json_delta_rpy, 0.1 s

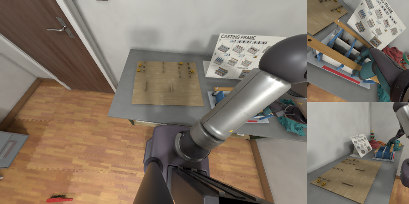R 299 -383 122, -2 0 -100, 100 8 -2, 19, tips 15 28 124, 24 61 126, 6 62 125, -10 43 56, -22 42 51. Base. Camera 3 161 672, 44 6 -90, 14 -99 0

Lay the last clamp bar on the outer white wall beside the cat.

{"arm": {"position": {"x": -0.2, "y": 0.1, "z": -2.5}, "grip": 0.04}}
